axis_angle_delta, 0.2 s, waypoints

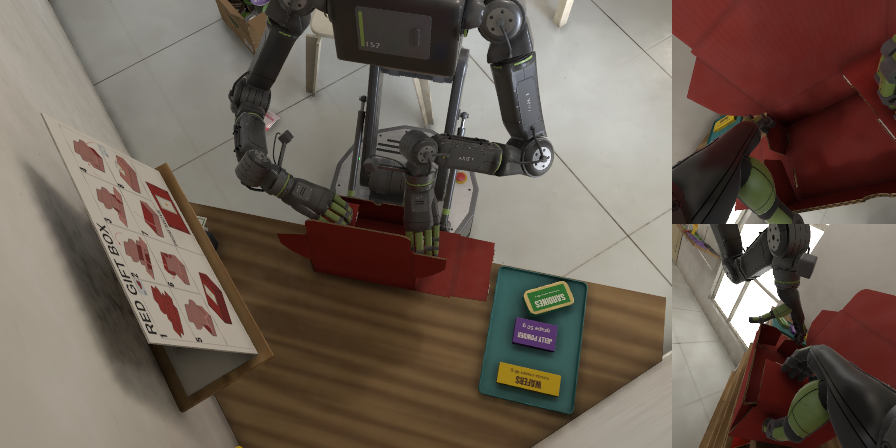R 435 -72 930, -1 34 -94, 19 93 33, 68, tips 15 5 124, 21 88 125, 4 87 125, -13 89 122, -28 91 109. L 430 116 915, -4 0 -100, -96 -26 4, 96, tips 16 35 107, 21 -129 108, 4 -129 109, -13 -130 105, -30 -123 86. Base. Camera 1025 225 2315, -37 -19 -91, -25 96 -9

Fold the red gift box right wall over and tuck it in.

right position: 0.0 0.0 -0.2; rotation: -0.63 0.76 0.16 0.4; gripper: 6.8; thumb: 0.0 0.1 0.0; index: 0.0 0.1 0.0; middle: 0.0 0.1 0.1; ring: 0.0 0.1 0.0; little: 0.0 0.0 0.0
left position: 0.0 0.0 -1.2; rotation: 0.25 -0.96 -0.11 4.5; thumb: 0.0 0.0 0.0; index: 0.0 0.0 0.0; middle: 0.1 0.3 0.3; ring: 0.0 0.0 0.0; little: 0.0 -0.1 0.0
base: 0.0 0.0 0.0
